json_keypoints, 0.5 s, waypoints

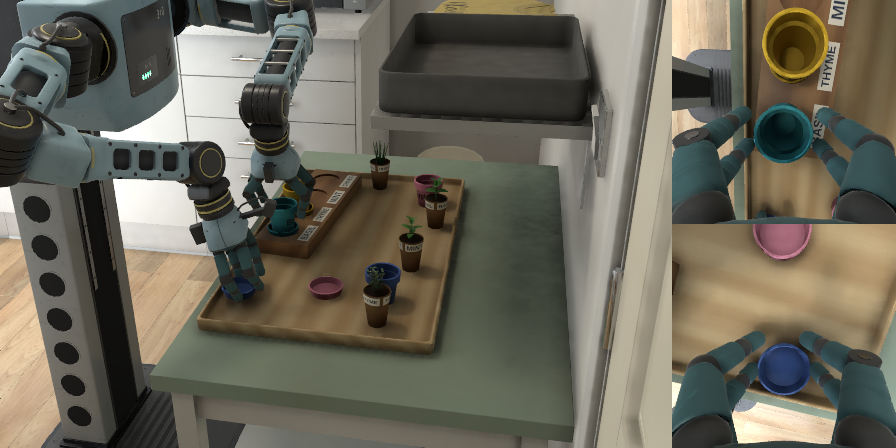R 363 -259 37, 28 7 -96, 26 -97 0, 31, tips 19 -25 130, 19 22 129, -19 34 131, -19 -34 131. L 370 -69 88, -1 28 -96, 100 2 0, 62, tips 18 39 131, 19 -39 131, -19 -39 131, -19 39 131. Base. Camera 767 -1352 712, -20 87 -45, 98 22 -2
{"right": {"points": [329.1, -267.9, 152.2, 356.4, -234.3, 37.3, 369.8, -283.9, 37.5], "thumb": [18.8, -25.2, 129.9], "index": [18.6, 22.4, 129.3], "middle": [-18.6, 33.8, 131.1], "ring": [-18.6, -33.7, 131.3]}, "left": {"points": [370.2, -102.9, 202.9, 410.5, -67.9, 87.9, 328.6, -69.8, 87.7], "thumb": [18.3, 39.1, 130.7], "index": [18.6, -39.1, 131.4], "middle": [-18.6, -39.1, 131.2], "ring": [-18.6, 38.6, 130.8]}, "base": [0.0, 0.0, 0.000]}

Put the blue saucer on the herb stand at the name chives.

{"right": {"points": [332.6, -236.5, 242.2, 360.1, -204.1, 127.4, 372.7, -251.3, 127.4], "thumb": [18.8, -24.3, 129.8], "index": [18.6, 20.7, 128.8], "middle": [-18.6, 21.5, 129.4], "ring": [-18.6, -19.7, 128.3]}, "left": {"points": [374.8, -59.5, 261.2, 428.3, -39.1, 148.0, 352.2, -7.6, 147.6], "thumb": [18.3, 38.7, 130.7], "index": [18.6, -39.5, 131.4], "middle": [-18.6, -39.3, 131.0], "ring": [-18.6, 39.9, 130.8]}, "base": [-0.1, -0.2, 0.000]}
